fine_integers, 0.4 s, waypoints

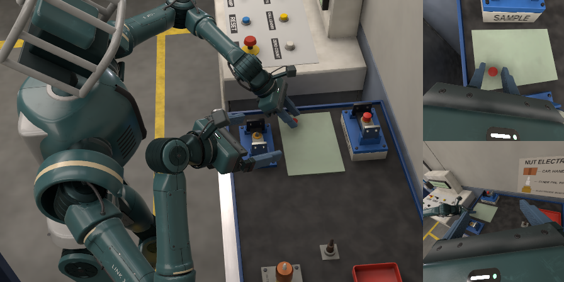R 411 -175 353, 79 46 -40, 50 -87 -1, 110. L 552 163 32, 58 -20 -79, -31 -95 1, 36. Base. Camera 334 -886 1173, -1 66 -75, 100 -6 -7
41051,-17501,35337,-23268,-6194,-15247,11000,55250,16253,3220,28333,-4503,9755,3567,0,0,0

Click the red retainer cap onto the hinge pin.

41042,-17500,35345,-23264,-6195,-15249,11000,55300,16209,2485,28319,-4512,9791,1067,14,-22,1
